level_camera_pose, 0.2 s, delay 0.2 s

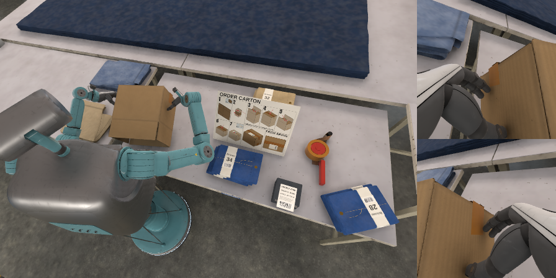R -313 913 751, -84 53 -10, 19 46 87, 64, tips 15 8 124, 22 87 125, 4 86 125. L -618 913 795, 77 53 -35, -8 -46 -88, 65, tips 14 -7 124, 22 -87 126, 4 -86 125. Base. Camera 1850, -9 87 49, 99 11 0
R422728438416553490519546587064t500500500i500500500m500500500 L346728449577553465492454412065t500500500i500500500m500500500 B500500500

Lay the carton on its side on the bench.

R421743440414546478517567573065t506498500i502498500 L347743451576546453494434425061t514497500i500501500
